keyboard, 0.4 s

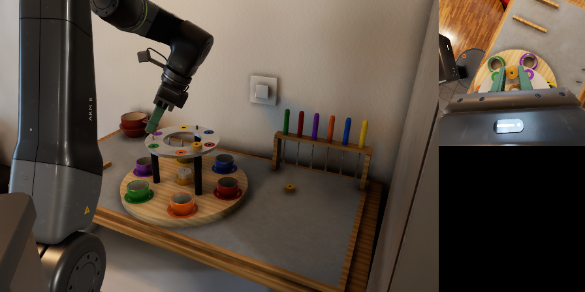R -170 315 802, -50 87 -2, -5 0 100, 24. Base. Camera 511, 0 42 91, 100 1 0

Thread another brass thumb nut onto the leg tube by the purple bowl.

> d1 f11 s1 j1 x4
